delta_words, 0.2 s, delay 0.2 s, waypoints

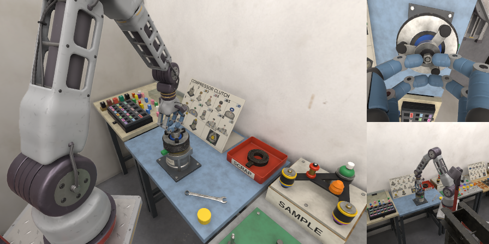R -78 500 689, 0 100 0, -66 0 -75, 12, tips 18 -14 130, 18 14 131, -18 7 131, -18 -7 131. Base. Camera 709, -3 56 83, 100 6 0

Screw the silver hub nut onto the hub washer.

R right 1 away 1 close 12t500509495i500486492m500489492r500511492 B500500500
